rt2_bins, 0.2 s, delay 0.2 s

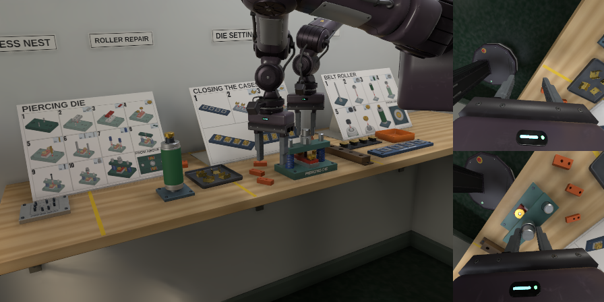R 416 -62 130, 0 0 -100, 96 27 0, 32. L 404 201 119, 0 0 -100, 100 -10 0, 59. Base. Camera -5 998 399, 55 -79 -28, -83 -55 -5

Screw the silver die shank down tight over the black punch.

0 128 128 128 128 128 213 181 128 128 128 128 128 128 118 128 128 128
